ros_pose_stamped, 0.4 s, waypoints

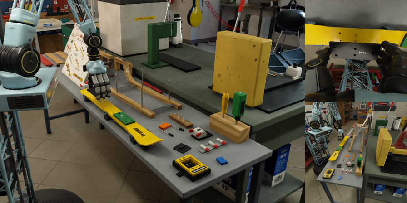R 367 245 123, 1 0 -100, 41 -91 0, 144, tips 0 -88 175, 30 80 178, 0 80 178, -30 80 178. Base. Camera 432 -1310 722, 14 91 -40, 99 -16 0
pose: {position: {x: 0.3674, y: 0.2453, z: 0.1227}, orientation: {x: 0.977, y: 0.211, z: 0.004, w: 0.000}}
gripper: {position: 0.1444}
thumb: {thumb_x: 0.0000, thumb_y: -0.0875, thumb_z: 0.1755}
index: {index_x: 0.0303, index_y: 0.0799, index_z: 0.1778}
middle: {middle_x: 0.0000, middle_y: 0.0801, middle_z: 0.1778}
ring: {ring_x: -0.0303, ring_y: 0.0797, ring_z: 0.1777}
base: {forward: 0.0000, left: 0.0000, turn_left: 0.000}

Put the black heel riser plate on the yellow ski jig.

pose: {position: {x: 0.3714, y: 0.2477, z: 0.1173}, orientation: {x: 0.977, y: 0.213, z: 0.003, w: 0.000}}
gripper: {position: 0.1302}
thumb: {thumb_x: 0.0000, thumb_y: -0.0681, thumb_z: 0.1799}
index: {index_x: 0.0303, index_y: 0.0707, index_z: 0.1797}
middle: {middle_x: 0.0000, middle_y: 0.0703, middle_z: 0.1798}
ring: {ring_x: -0.0303, ring_y: 0.0689, ring_z: 0.1796}
